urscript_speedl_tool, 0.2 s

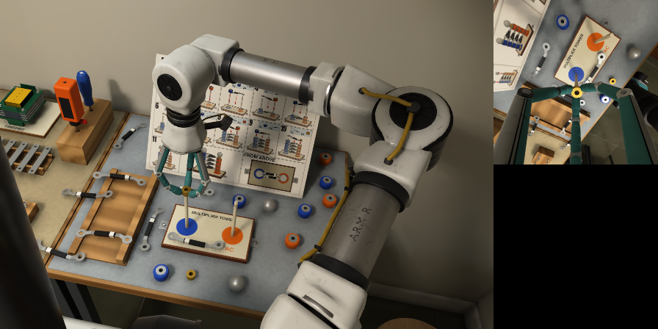R -67 715 573, 0 100 0, -17 0 -99, 14, tips 0 -12 199, 13 8 200, -11 7 200. Base. Camera 870, 6 74 67, 100 -9 0

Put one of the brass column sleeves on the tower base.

speedl(in_tool([-0.004, 0.003, 0.140, 0.00, 0.00, 0.00]), a=5)
rq_move(255)
set_thumb([0.000, 0.000, 0.000])
set_index([-0.005, 0.000, -0.005])
set_middle([0.000, 0.000, 0.000])
set_base([0.000, 0.000, 0.00])
